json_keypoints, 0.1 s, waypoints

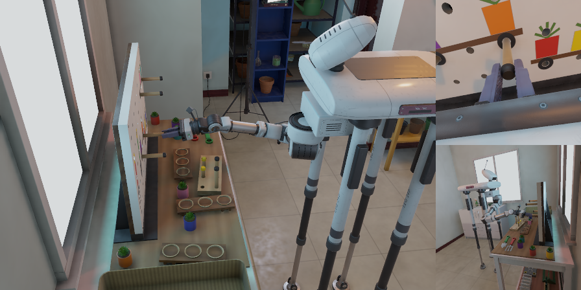R 769 -301 191, 98 2 -18, 2 -100 0, 19. Base. Camera 678 1201 1116, -8 -83 -55, -100 9 0
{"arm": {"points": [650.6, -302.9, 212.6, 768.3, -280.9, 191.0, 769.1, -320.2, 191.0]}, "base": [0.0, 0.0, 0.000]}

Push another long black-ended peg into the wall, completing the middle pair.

{"arm": {"points": [666.2, -301.4, 211.2, 784.0, -288.9, 189.6, 784.4, -309.2, 189.6]}, "base": [0.5, 0.2, 0.000]}
